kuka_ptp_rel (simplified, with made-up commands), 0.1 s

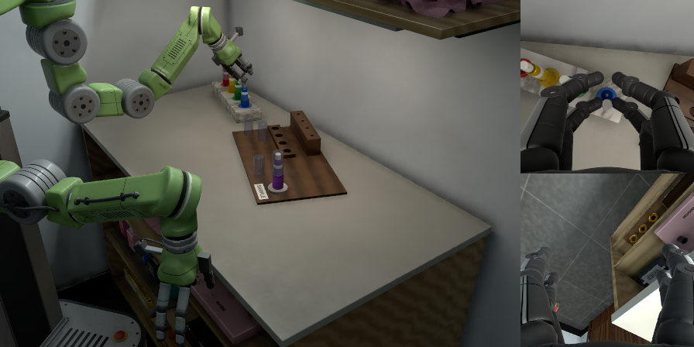R joints 4 9 71 28 127 139 33, 581 -235 840, 0 0 -100, 0 100 0, 126, tips 18 -74 147, 18 74 147, -18 74 147, -18 -74 147. L joints 59 4 60 67 144 115 -131, 397 692 951, 35 49 -80, 81 -58 0, 9, tips 18 13 147, 18 -12 147, -18 -13 147, -18 13 147. Torso joints 603. Base. Camera 920 -890 1556, -25 83 -51, 96 28 -1

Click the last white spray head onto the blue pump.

L: GRIP(9.1)
